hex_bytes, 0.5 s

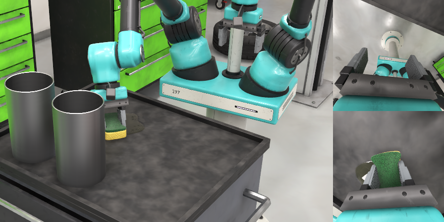R -128 754 1321, 14 92 -36, -93 0 -37, 46. L 224 544 1431, 0 100 0, -90 0 44, 94. Camera 1711, 1 47 88, 100 -3 0

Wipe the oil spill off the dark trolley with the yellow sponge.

7FF40B8048008008018B7800801800800800801000
